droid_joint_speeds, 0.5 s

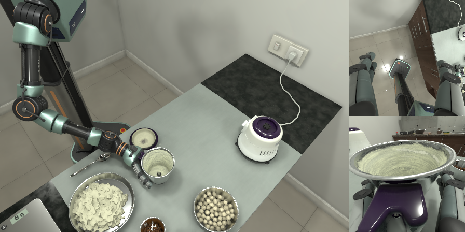R joints -14 39 81 -73 -17 -151, 530 -578 74, 90 -37 -24, -38 -92 0, 126, tips 0 -76 145, 12 74 147, -12 74 147. L joints 52 110 137 -54 94 -19, 299 328 535, 40 -6 -91, 40 -88 23, 126, tips 0 75 145, 12 -74 147, -12 -74 147. Torso joints 867. Camera 606 -1009 940, -2 64 -77, 100 5 2

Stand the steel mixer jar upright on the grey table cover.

[-0.55, 0.26, 0.54, 0.25, -0.39, 0.03, 0.00, 0.000, 0.000, 0.000, 0.000, 0.000, 0.000, 0.000, 0.000, 0.000, 0.00, 0.00, 0.00, 0.00, 0.00, 0.00, 0.00, 0.000, 0.000, 0.000, 0.000, 0.000, 0.000, 0.000, 0.000, 0.000, 0.000]
